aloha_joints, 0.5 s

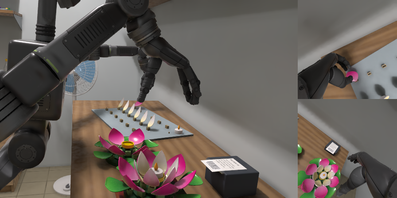R joints 130 100 -83 117 -87 94 -162, 329 -461 303, 0 0 -100, 100 0 0, 96, tips 15 -12 123, 21 106 124, 4 106 125, -13 107 122, -28 104 102. L joints 108 61 -104 54 95 -75 7, 534 556 148, -34 -10 -94, -91 -24 35, 22, tips 15 -29 124, 24 -65 125, 6 -65 125, -10 -41 66, -21 -39 60. Torso joints 245. Base. Camera 129 -1041 425, 26 94 -21, 97 -25 6
[1.884, 1.069, -1.817, 0.936, 1.660, -1.314, 0.118, 0.23, 0.015, -0.029, 0.124, 0.024, -0.065, 0.125, 0.006, -0.065, 0.125, -0.010, -0.041, 0.066, -0.021, -0.039, 0.060, 2.261, 1.738, -1.447, 2.047, -1.526, 1.645, -2.831, 1.00, 0.015, -0.012, 0.123, 0.021, 0.106, 0.124, 0.004, 0.106, 0.125, -0.013, 0.107, 0.122, -0.028, 0.104, 0.102, 0.245, 0.000, 0.000, 0.000]

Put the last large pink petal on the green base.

[1.787, 1.018, -1.833, 0.730, 1.753, -1.229, -0.089, 0.23, 0.015, -0.028, 0.124, 0.024, -0.065, 0.125, 0.006, -0.066, 0.125, -0.010, -0.041, 0.065, -0.021, -0.039, 0.060, 2.261, 1.738, -1.448, 2.047, -1.526, 1.644, -2.831, 1.00, 0.015, -0.012, 0.123, 0.021, 0.106, 0.124, 0.004, 0.106, 0.125, -0.013, 0.107, 0.122, -0.028, 0.104, 0.102, 0.245, 0.000, 0.000, 0.000]
